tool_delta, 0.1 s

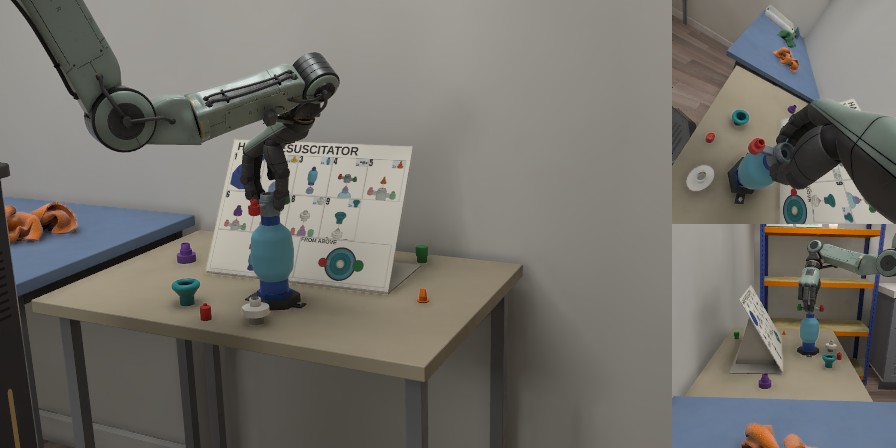R -140 360 1581, 1 100 0, -70 1 72, 34, tips 20 30 149, 31 83 150, 8 84 150, -13 48 79. Base. Camera 1328, -1 25 97, 100 4 0

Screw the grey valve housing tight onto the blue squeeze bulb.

R500500500500500505483t503530490i498485496m499485494r500500497
